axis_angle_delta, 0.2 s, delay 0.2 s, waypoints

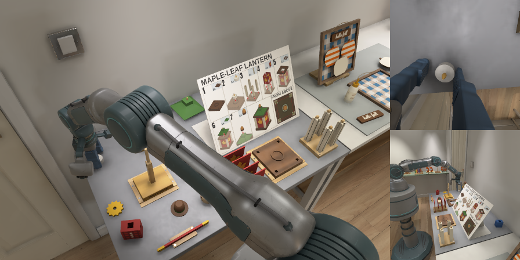R 748 151 13, 1 0 -100, -88 48 -1, 54. Base. Camera 39 240 852, 54 -41 -73, -61 -79 -1

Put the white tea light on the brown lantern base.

position: 0.0 0.0 0.0; gripper: 3.2
base: 0.0 0.1 0.0
